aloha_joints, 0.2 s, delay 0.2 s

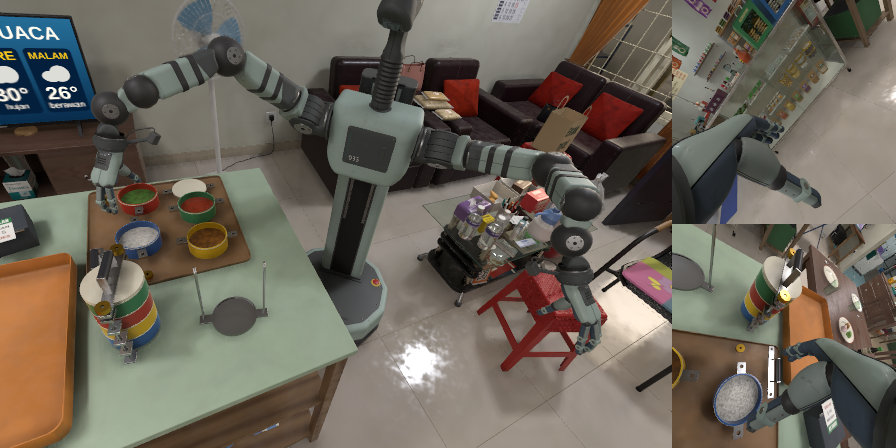R joints 144 37 -11 64 15 -50 -48, 528 -523 232, -27 0 -96, 96 -2 -27, 81, tips 13 -11 103, 20 89 104, 5 90 105, -8 34 55. L joints 130 65 62 80 75 17 -41, 542 520 225, 5 2 -100, -76 -65 -5, 81, tips 13 10 103, 18 -89 104, 3 -89 105, -11 -90 102. Torso joints 677. Base. Camera 1057 56 810, -74 -8 -67, -24 96 15
[2.262, 1.127, 1.073, 1.390, 1.305, 0.289, -0.708, 1.00, 0.013, 0.010, 0.103, 0.018, -0.089, 0.104, 0.003, -0.089, 0.105, -0.011, -0.090, 0.102, 2.520, 0.640, -0.188, 1.123, 0.259, -0.880, -0.834, 1.00, 0.013, -0.011, 0.103, 0.020, 0.089, 0.104, 0.005, 0.090, 0.105, -0.008, 0.034, 0.055, 0.677, 0.000, 0.000, 0.000]

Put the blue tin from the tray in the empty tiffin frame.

[2.266, 1.129, 1.075, 1.398, 1.310, 0.293, -0.703, 1.00, 0.013, 0.010, 0.103, 0.018, -0.089, 0.104, 0.003, -0.089, 0.105, -0.011, -0.090, 0.102, 2.523, 0.643, -0.190, 1.123, 0.258, -0.881, -0.836, 1.00, 0.013, -0.010, 0.103, 0.020, 0.089, 0.104, 0.005, 0.090, 0.105, -0.008, 0.033, 0.055, 0.677, 0.017, 0.013, 0.000]
